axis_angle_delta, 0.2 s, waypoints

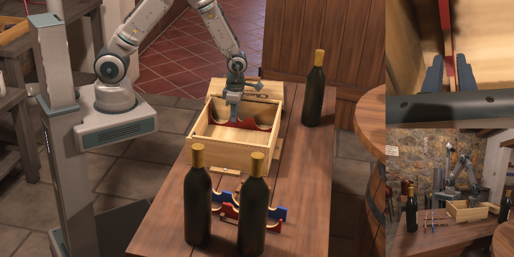R 443 -218 49, 0 1 -100, -70 -71 -1, 18. Base. Camera -449 -1513 913, 42 76 -50, 87 -48 0

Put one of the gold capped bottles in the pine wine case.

position: 0.0 0.0 3.6; rotation: -0.43 -0.87 0.24 0.1
base: 0.0 0.0 0.0
